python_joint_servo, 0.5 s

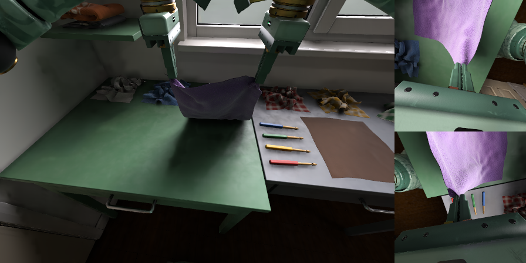R joints 125 25 -81 80 155 -135 20, 571 -122 1033, 1 5 -100, 100 -2 1, 2. L joints 126 22 -82 78 155 -133 18, 571 101 1036, 0 -6 -100, -100 2 0, 2. Torso joints 170. Base. Head 5 48. Camera 225 7 1199, 67 6 -74, 9 -100 0
right.servo_j([2.182, 0.442, -1.412, 1.401, 2.709, -2.348, 0.347])
right.gripper.move(0.002)
left.servo_j([2.202, 0.388, -1.432, 1.361, 2.709, -2.314, 0.308])
left.gripper.move(0.002)
torso.move(0.170)
base.move(0.000, 0.000, 0.000)
head.move(0.086, 0.836)

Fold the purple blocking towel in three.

right.servo_j([2.181, 0.439, -1.412, 1.396, 2.709, -2.350, 0.344])
right.gripper.move(0.000)
left.servo_j([2.201, 0.387, -1.432, 1.356, 2.708, -2.315, 0.306])
left.gripper.move(0.000)
base.move(-0.055, -0.002, -0.001)
